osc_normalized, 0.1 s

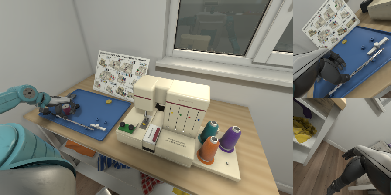R 341 -361 678, 0 0 -100, 100 0 0, 96, tips 15 -12 123, 21 106 124, 4 106 125. L 215 680 876, 0 -1 -100, -94 -34 0, 24, tips 15 -27 124, 24 -66 125, 6 -66 125. Base. Head 43 37. Camera 146 59 1341, 59 54 -60, 68 -74 0

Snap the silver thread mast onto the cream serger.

[0.000, 0.000, 0.000, 0.000, 0.000, 0.000, -1.00, 0.000, 0.000, 0.000, 0.000, 0.000, 0.000, 0.000, 0.000, 0.000, -0.002, 0.001, -0.006, 0.011, -0.003, 0.014, 0.51, 0.000, 0.000, 0.000, 0.000, 0.000, 0.000, 0.000, 0.000, 0.000, 0.000, 0.000, 0.000, 0.000, 0.000]
